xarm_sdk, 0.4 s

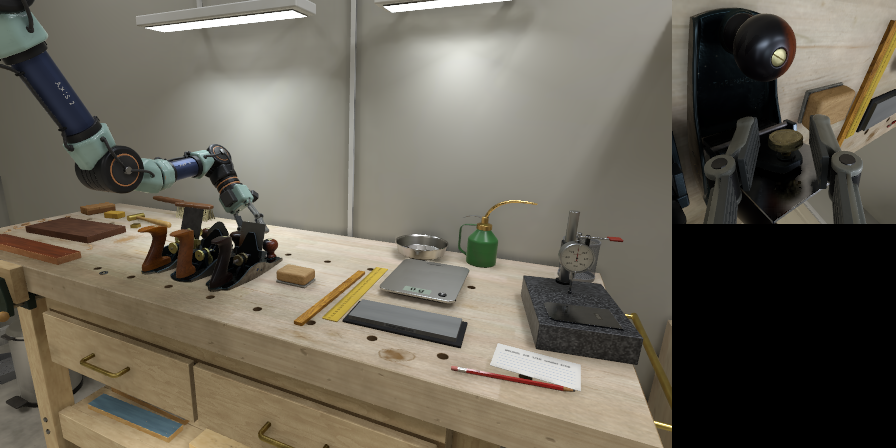R 453 -150 87, -10 -64 -76, 22 -76 61, 36. Base. Camera -387 -791 391, 87 42 -26, 44 -90 1
arm.set_servo_cartesian([453.3, -150.3, 87.2, 141.5, 12.3, 6.4])
arm.set_gripper_position(321)
base.move(0.0, 0.0, 0.0)

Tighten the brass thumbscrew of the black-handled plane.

arm.set_servo_cartesian([457.4, -144.6, 105.9, 148.0, 5.2, 8.8])
arm.set_gripper_position(447)
base.move(0.0, -0.2, 0.0)
